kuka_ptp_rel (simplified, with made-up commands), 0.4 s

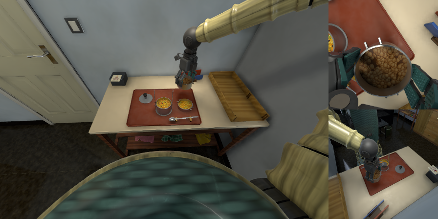R joints 140 30 36 112 -54 -59 15, 680 -158 144, 1 0 -100, 58 -81 0, 93. Torso joints 400. Base. Camera 126 -5 560, 62 -3 -78, -5 -100 0

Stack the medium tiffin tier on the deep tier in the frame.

PTP_REL {A1 4.28, A2 -1.06, A3 5.73, A4 2.55, A5 3.51, A6 -4.10, A7 -3.65}
GRIP(79.1)
SET_torso({t1 -1.1})
